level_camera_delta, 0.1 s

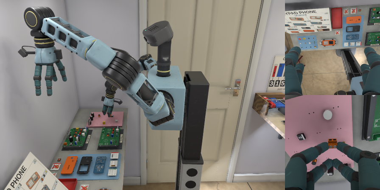R -250 746 1353, -20 98 3, -17 0 -99, 11, tips 18 -13 131, 19 14 131, -19 6 130, -19 -6 130. L -317 279 719, 0 100 0, 5 0 100, 112, tips 19 66 131, 19 -66 131, -19 -66 131, -19 66 131. Base. Camera 813, 0 41 91, 100 0 0

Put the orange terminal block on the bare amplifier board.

R496493430500545500489t500507497i500488496m500491496r500509496 L499500500500500500500 B500500500
